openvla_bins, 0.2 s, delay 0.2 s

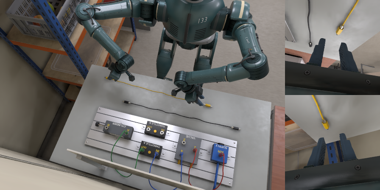R -178 -112 1219, -48 22 85, -33 85 -41, 30. L 303 29 1111, 61 48 63, 24 -87 43, 30. Base. Camera 1893, -8 -42 -91

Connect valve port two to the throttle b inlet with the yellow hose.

127 127 133 132 124 128 70 131 127 132 129 133 128 70 128 128 128
